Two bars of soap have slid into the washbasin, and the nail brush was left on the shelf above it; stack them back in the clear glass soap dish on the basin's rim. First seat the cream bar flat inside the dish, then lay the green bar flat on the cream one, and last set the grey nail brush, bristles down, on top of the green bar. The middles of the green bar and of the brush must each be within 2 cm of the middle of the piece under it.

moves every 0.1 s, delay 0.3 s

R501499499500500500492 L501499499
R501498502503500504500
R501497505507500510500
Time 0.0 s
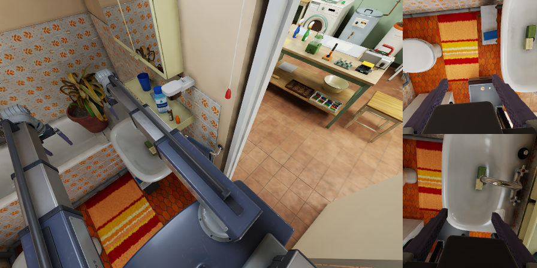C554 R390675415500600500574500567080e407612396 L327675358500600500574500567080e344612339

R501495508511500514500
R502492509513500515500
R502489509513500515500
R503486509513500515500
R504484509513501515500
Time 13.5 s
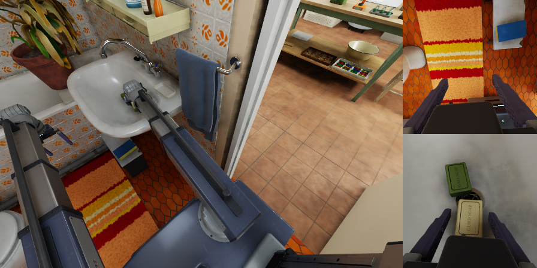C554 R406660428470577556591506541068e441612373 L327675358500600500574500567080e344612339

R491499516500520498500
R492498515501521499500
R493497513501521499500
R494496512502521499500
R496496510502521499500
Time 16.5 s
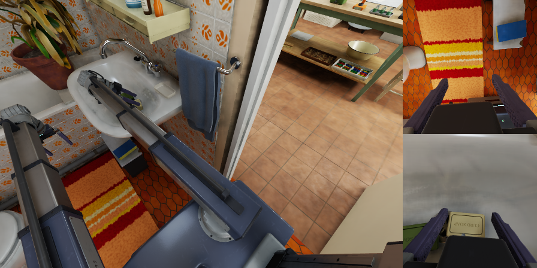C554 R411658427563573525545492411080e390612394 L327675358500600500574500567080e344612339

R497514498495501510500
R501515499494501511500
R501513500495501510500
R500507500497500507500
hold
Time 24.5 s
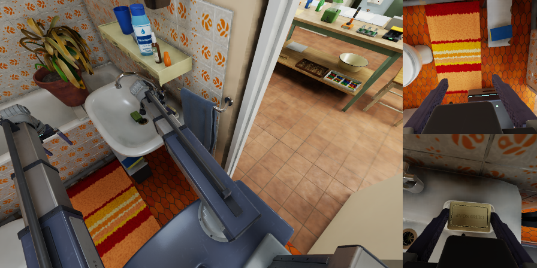C554 R455667416534587535572500431074e448612373 L327675358500600500574500567080e344612339

R500503500 L501503499
R501503499 L501503499
R501503499 L500503500
R500503499 L500504500
R500504500 L500504500
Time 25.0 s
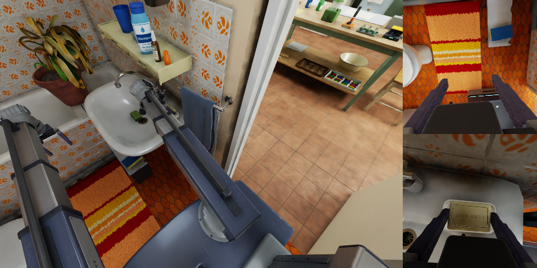C554 R455667416534587535572500431074e448612373 L327675358500600500574500567080e344612339

R500504500 L500504499
R501503500 L500503499
R500502499 L500503499
R500502499
R500498499 L500498500
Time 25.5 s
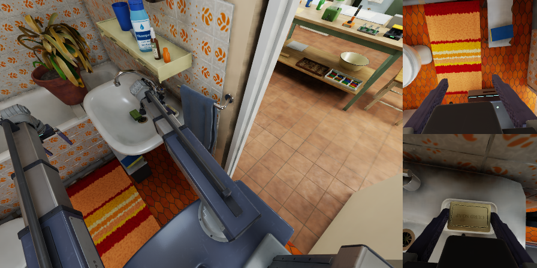C554 R455667416534587535572500431074e448612373 L327675358500600500574500567080e344612339

hold
R501499500
hold
L501499499
R500499499500500500510
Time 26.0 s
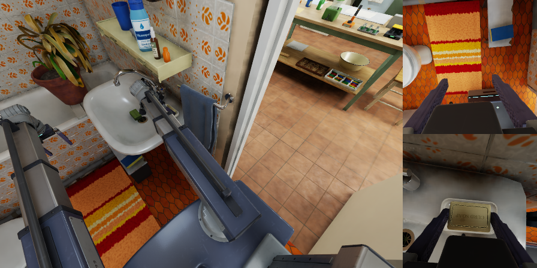C554 R455667416534587535572500431074e448612373 L327675358500600500574500567080e344612339

hold
hold
hold
hold
hold
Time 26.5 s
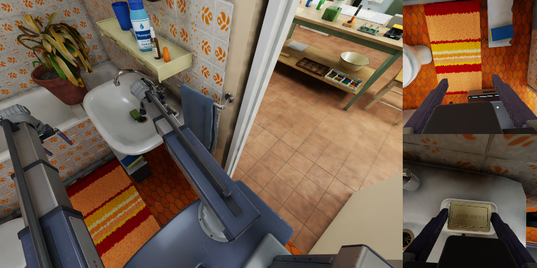C554 R455667416534587535572500431080e448612373 L327675358500600500574500567080e344612339

hold
hold
hold
hold
R500494499503500497500
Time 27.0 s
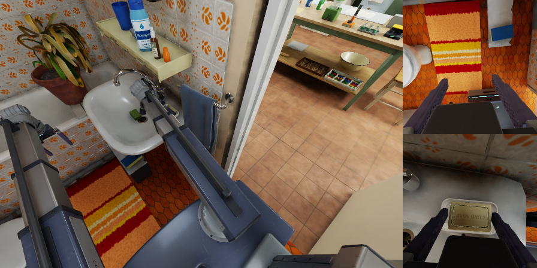C554 R455667416534587535572500431080e448612373 L327675358500600500574500567080e344612339

R500489499506500494500
R499486498508500492500
R498485499509500492500
R489486500508499494500
R480489503506498496500
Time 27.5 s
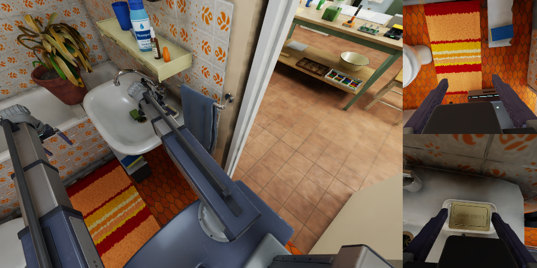C554 R455664416540582541572499431080e445612370 L327675358500600500574500567080e344612339

R467491508505496497500
R459493513505494498500
R454494516504493500500
R454496516503493500500
R454496517503493501500
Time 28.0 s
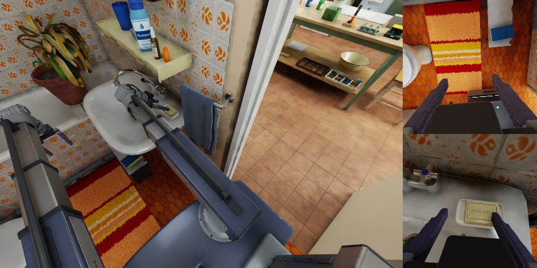C554 R443659419543574551576501434080e433612368 L327675358500600500574500567080e344612339

R454497516503492501500
R454497515502492501500
R456498513502493501500
R471498508
R489499503501498501500
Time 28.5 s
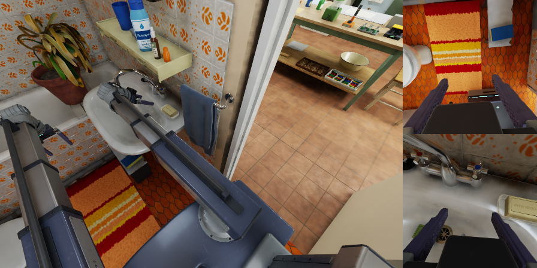C554 R419657427535572560583505445080e415612373 L327675358500600500574500567080e344612339

hold
hold
hold
R501500500 L500501500
R501505500e500507500 L500505500e500507500
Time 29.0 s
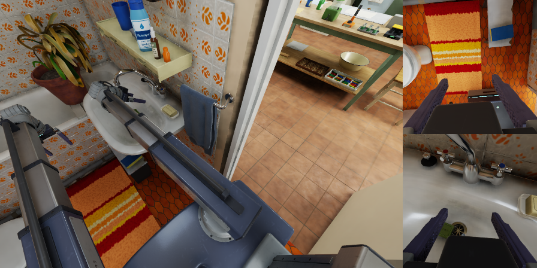C554 R412657430532572562585506448080e410612374 L327675358500600500574500567080e344612339

R501512499e500513500 L500512499e500513500
R500519499e500519500 L501519499e500519500
R500525499e500523501 L501525499e500523500
R500530500e501524504 L501530500e500524500
R501530500e501524503 L500530500e500524500
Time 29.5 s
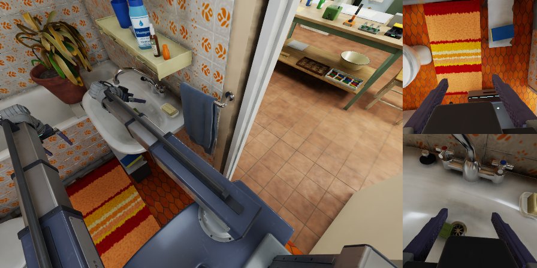C554 R412657430532572562585506448080e410612374 L327675358500600500574500567080e344612339

R501527500e500524501 L500529500e500524500
R501526499e500524500 L500529500e500524500
R500526499e500524500 L501530499e500524500
R500526499e500524501 L501529499e500524500
R500525500e499524501 L500529500e500524500
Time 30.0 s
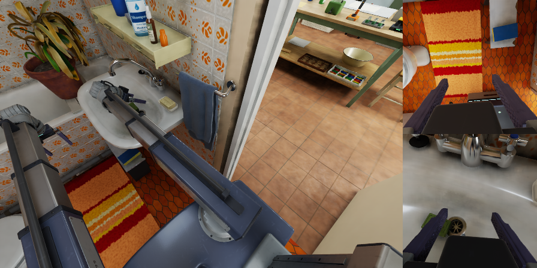C554 R412658430532573561585506448080e411612375 L327675358500600500574500567080e344612339

R501526500e500524501 L500529500e500524500
R501526500e500524501 L500529500e500524500
R501523499e499524499 L501527499e500524500
R500517499e498522497 L501521499e500522500
R500510499e498513498 L500512499e500513500
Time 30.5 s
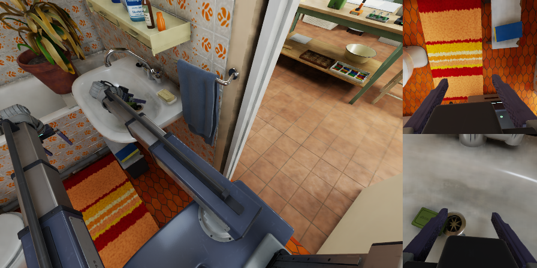C554 R412658430532573561585506448080e411612375 L327675358500600500574500567080e344612339

L500503500
hold
hold
hold
R488501511499505501500
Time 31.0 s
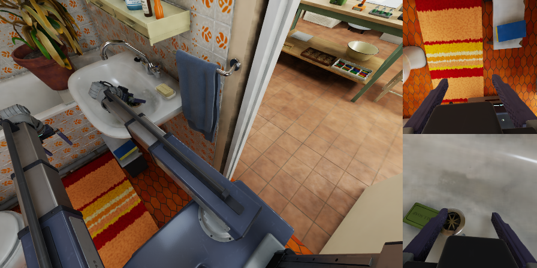C554 R412657430532572562585506448080e410612374 L327675358500600500574500567080e344612339

R476504522498511503500
R468506529497514503500
R469505528497514503500
R469504527497513503500
R471504525498512503500
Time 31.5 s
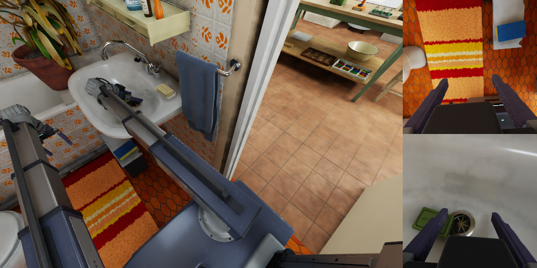C554 R404659437537574556578507438080e399612384 L327675358500600500574500567080e344612339

R481502516499508502500
hold
hold
R502498499500500500500
hold
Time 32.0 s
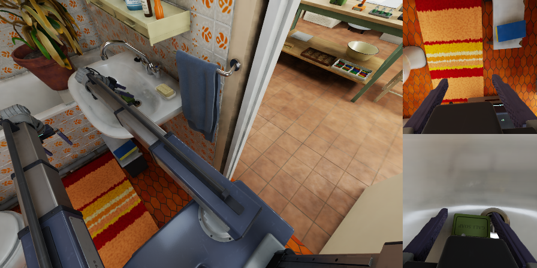C554 R393661447543577547567508426080e384612400 L327675358500600500574500567080e344612339

R498500497499500500500
R495501491498499501500
R494506489496499504500
R497512493493499508500
R499515498491499511500
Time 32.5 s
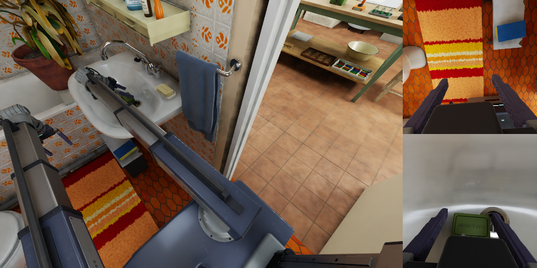C554 R392661445543578546567507426080e384612399 L327675358500600500574500567080e344612339

R501514500491499511500
R501510499493499508500
hold
hold
R500499500
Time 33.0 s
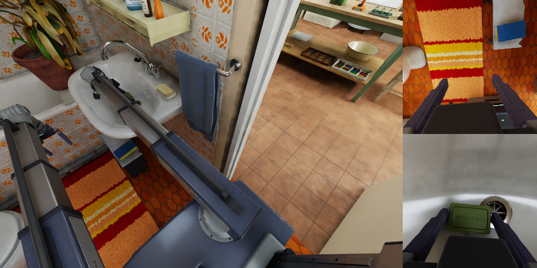C554 R391668443529589536567508426080e390612403 L327675358500600500574500567080e344612339

R500499500500500500460
R500499500500500500460
R501498499500500500460
hold
R500498500500500500490
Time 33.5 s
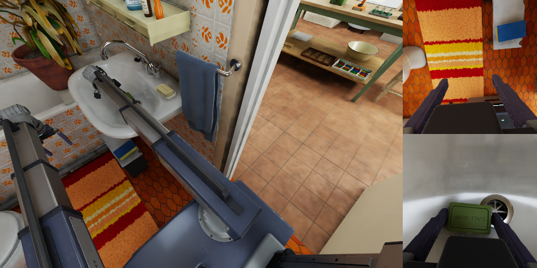C554 R391668444529589535567507426080e391612404 L327675358500600500574500567080e344612339

R500498500500500500490
R500498499500500500490
hold
hold
R501499500
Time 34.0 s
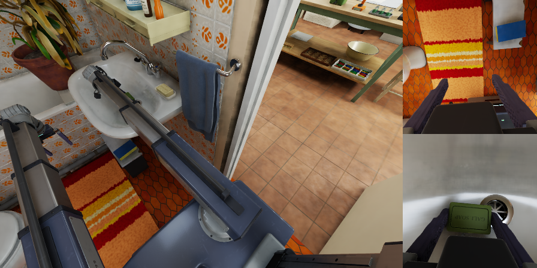C554 R391668444529589535567507426074e391612404 L327675358500600500574500567080e344612339

hold
hold
hold
R502492498504501496500
R507486496508501491500
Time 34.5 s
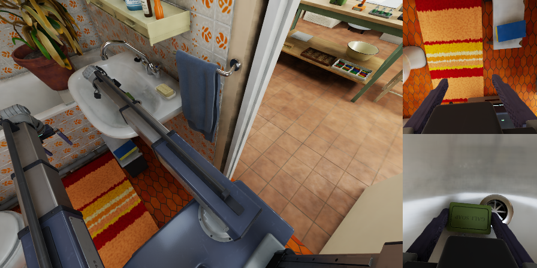C554 R391668444529589535567507426074e391612404 L327675358500600500574500567080e344612339

R519482487510501490500
R532483480509502491500
R541484474507504492500
R544484473506505492500
R544485472506506493500
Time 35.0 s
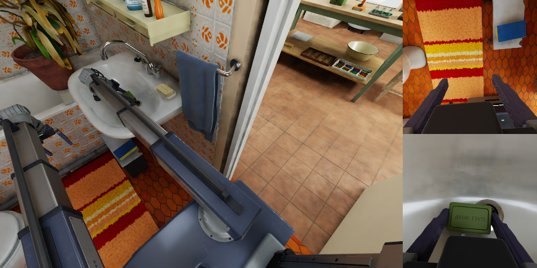C554 R398663439539581544567508426074e392612394 L327675358500600500574500567080e344612339

R541486473505506494500
R527491482503505496500
R510495493501502498500
R501498499
hold
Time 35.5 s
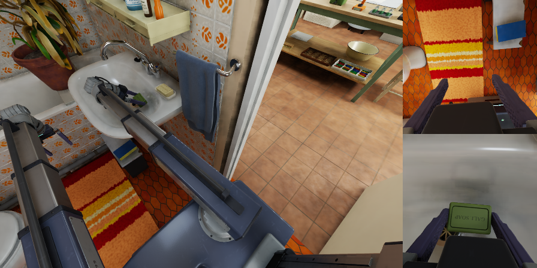C554 R417657427552572547561507421074e403612380 L327675358500600500574500567080e344612339

hold
R500497500 L501497499
R500493500e500494500 L501493499e500494500
R500487500e500488500 L500487500e500488500
R501481499e500482500 L500481500e500482501
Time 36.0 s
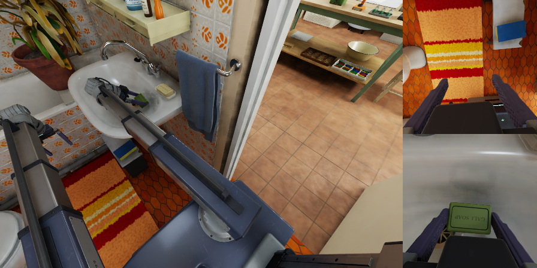C554 R418657426553571546560507421074e403612380 L327675358500600500574500567080e344612339

R501475499e500479499 L500475500e500479500
R501469499e498476498 L501469499e500476500
R500468499e497476498 L501468499e500476500
R500469499e498476498 L501468499e500476500
R500471500e499476500 L500469500e500476500
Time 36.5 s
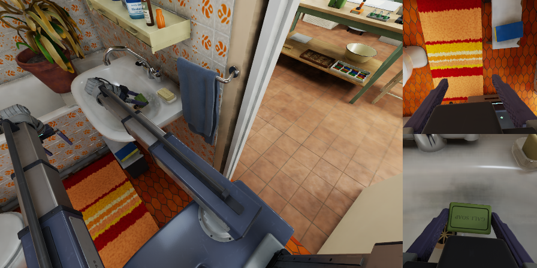C554 R418656427553571547560507421074e403612380 L327675358500600500574500567080e344612339

R501471500e500477500 L500468500e500477500
R501472500e500476500 L500468500e500476500
R501472499e500477500 L501469499e500477500
R500472499e500477499 L501468499e500477500
R500471499e499476499 L501468499e500476500
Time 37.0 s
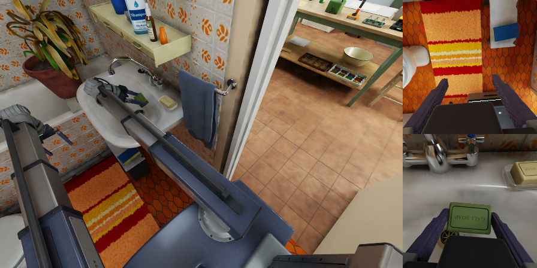C554 R418656427554570547560507421074e403612380 L327675358500600500574500567080e344612339

R500471500e499476499 L500468500e500476500
R501471500e500476500 L500468500e500476500
R501472500e500476500 L500469500e500476500
R501472499e500476499 L501469499e500476500
R501475499e501476500 L501472499e500476500
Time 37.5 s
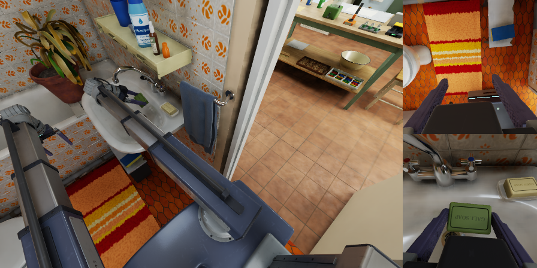C554 R417656427554570547560507421074e403612380 L327675358500600500574500567080e344612339

R500480499e502478501 L501477499e500478500
R500487500e501486501 L500485500e500486500
hold
hold
R501499499 L501499499
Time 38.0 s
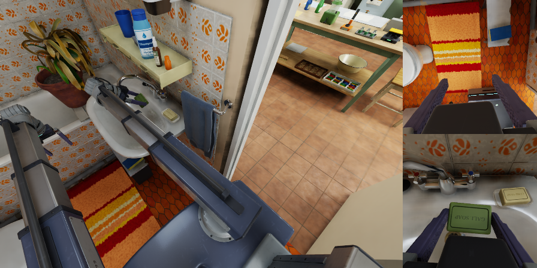C554 R417657427553571546560507421074e403612380 L327675358500600500574500567080e344612339

hold
hold
R520504495496497502500
R539509491492494503500
R551512488490493505500
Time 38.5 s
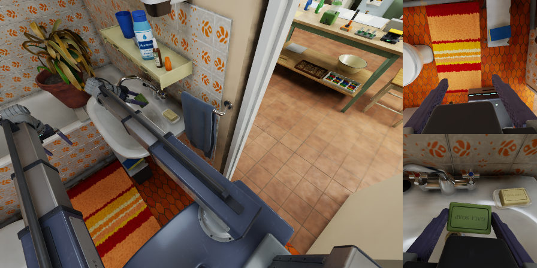C554 R418657427553571546560507421074e403612380 L327675358500600500574500567080e344612339

R550511486491493505500
R549510485492493505500
R548509484493493504500
R544507485494496504500
R537506488495498504500
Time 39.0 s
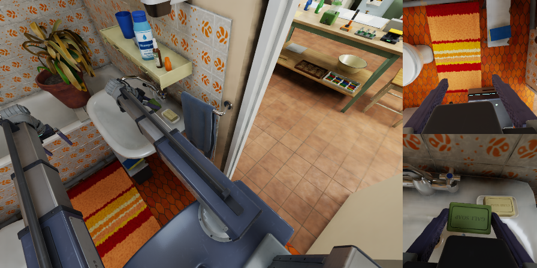C554 R439663421542581541569501427074e430612376 L327675358500600500574500567080e344612339

R525508493494500506500
R513510497493500507500
R505506499495500505500
R501502499
hold
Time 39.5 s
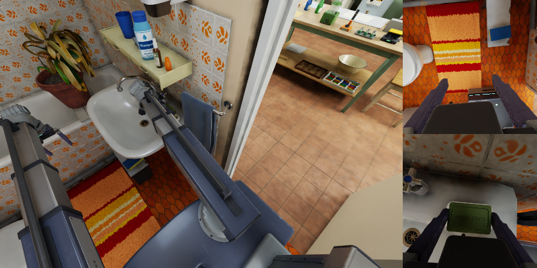C554 R455667416532588534572500430074e449612374 L327675358500600500574500567080e344612339

hold
hold
hold
R500500499 L500500500
R500501499 L500501500
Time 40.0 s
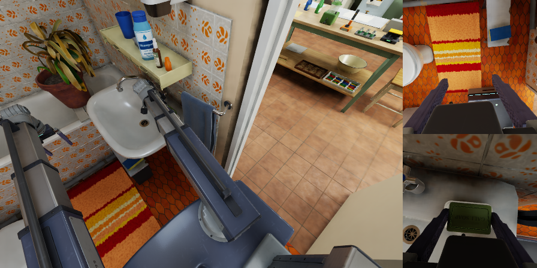C554 R455668416531590532572500430074e450612375 L327675358500600500574500567080e344612339

R501503500 L500503499
R501503500 L500503499
R501503500 L500503499
R500501499
R500500499 L501500500
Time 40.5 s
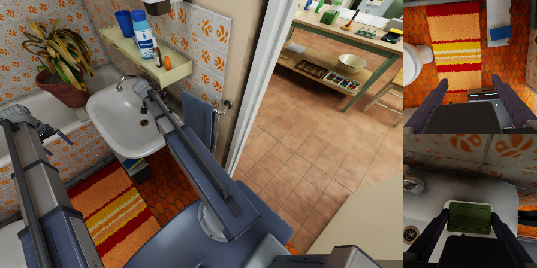C554 R456668416531590532572500430074e450612375 L327675358500600500574500567080e344612339

R500499499 L500499499
hold
hold
hold
hold
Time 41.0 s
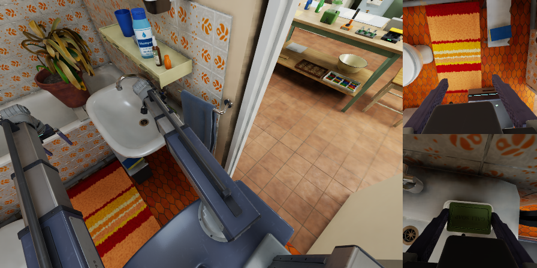C554 R455668416531589532572500430074e450612375 L327675358500600500574500567080e344612339

R501499500500500500510
hold
hold
hold
hold
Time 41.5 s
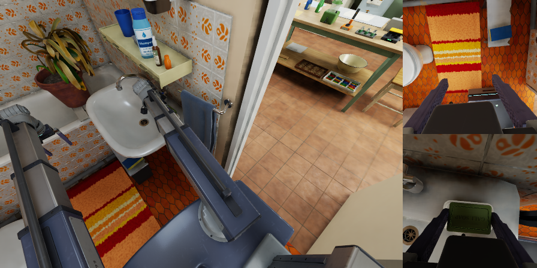C554 R456668416531589532572500430074e450612375 L327675358500600500574500567080e344612339

hold
R499493499504500496500
R499487498507500493500
R498484497509500491500
R497483498510501491500
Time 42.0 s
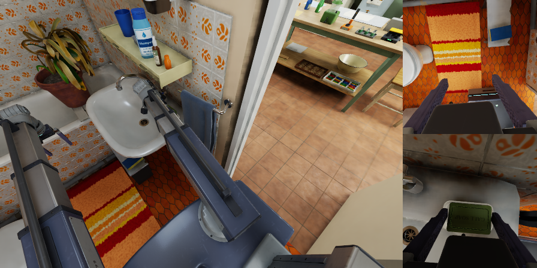C554 R456667416533588534572500430080e449612374 L327675358500600500574500567080e344612339

R490483499509505492500
R481485501508509494500
R473487504508513496500
R469488506508516497500
R467488507508518497500
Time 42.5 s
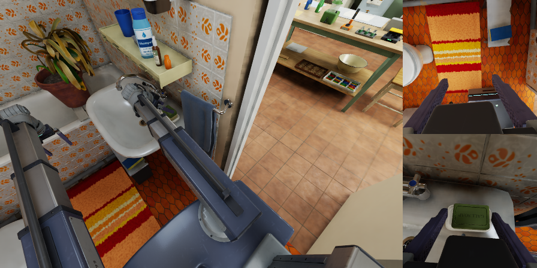C554 R451660416547577544567501426080e438612369 L327675358500600500574500567080e344612339

R467488507509517498500
R468488507509517498500
R467488505509517498500 L501498500
R465487505510517498500
R465487503511516498500
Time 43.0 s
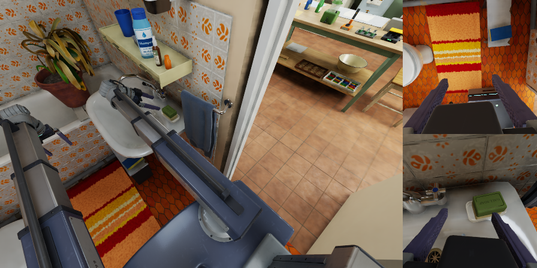C554 R435655419562568538544511411080e414612377 L327675358500600500574500567080e344612339

R465487503511515498500
R467488501510514498500
R478491501507510498500
hold
R500498499
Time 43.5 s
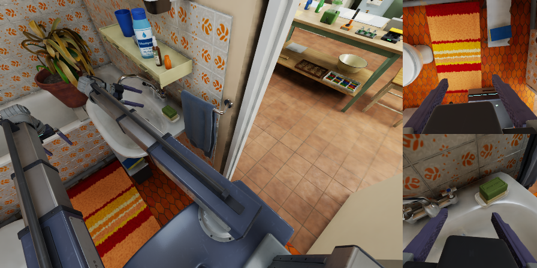C554 R417649421575559531518526405080e390612385 L327675358500600500574500567080e344612339

hold
hold
R501498500 L500498499
R501495500e501496499 L500495499e500496500
R501490500e501492499 L501490499e500492500
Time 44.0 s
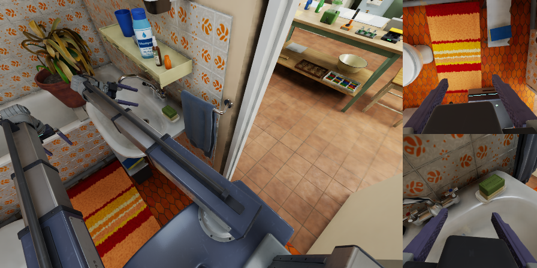C554 R415648421576558529515528405080e387612386 L327675358500600500574500567080e344612339

R501486499e501487499 L501485500e500487500
R501481499e501483499 L501481500e500483500
R501477499e500480499 L501477500e500480500
R501473500e499477499 L501473499e500477500
R501470499e498476499 L500470499e500476500
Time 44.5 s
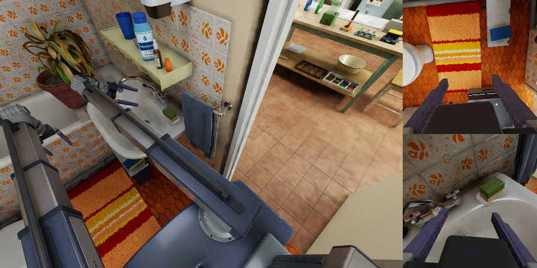C554 R415648421576558529515528405080e387612386 L327675358500600500574500567080e344612339

R500469499e498476499 L500469499e500476500
R500470499e499476499 L500468500e500476500
R501471500e500476500 L501468500e500476500
R501472500e501476500 L501468500e500476500
R501472500e500476499 L501467499e500476500
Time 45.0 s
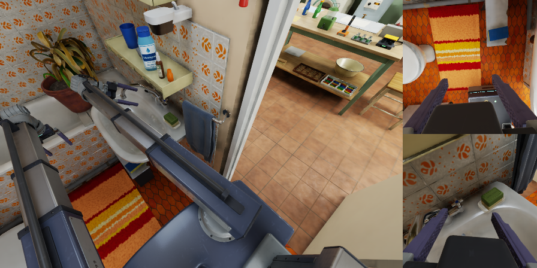C554 R415647421577556530516529405080e386612386 L327675358500600500574500567080e344612339

R501472499e500476499 L501468499e500476500
R501472499e500476499 L501468499e500476500
R501472499e500476499 L501468499e500476500
R500472500e499476499 L500467500e500476500
R500472500e500476499 L500468500e500476500
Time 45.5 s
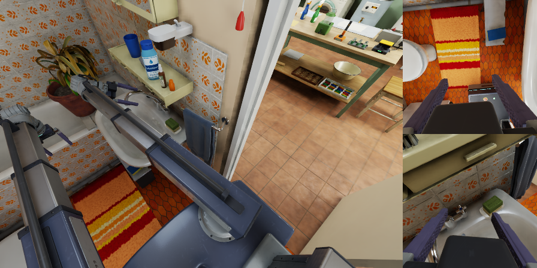C554 R415647421577556530516529406080e386612386 L327675358500600500574500567080e344612339

R501472499e500476499 L500468500e500476500
R501472499e500476499 L501468499e500476500
R501472499e500476499 L501468499e500476500
R501473500e500476499 L501469499e500476500
R501472499e500476499 L501468499e500476500
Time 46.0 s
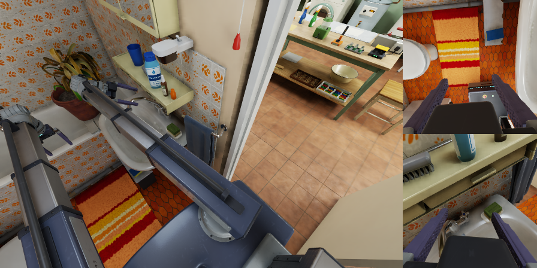C554 R415647421577556530516529405080e386612386 L327675358500600500574500567080e344612339

R501473499e500476499 L501469499e500476500
R501472499e500476499 L501469499e500476500
R501472500e500476499 L500468500e500476500
R501472500e500476500 L501468500e500476500
R501472499e500476499 L501468500e500476500
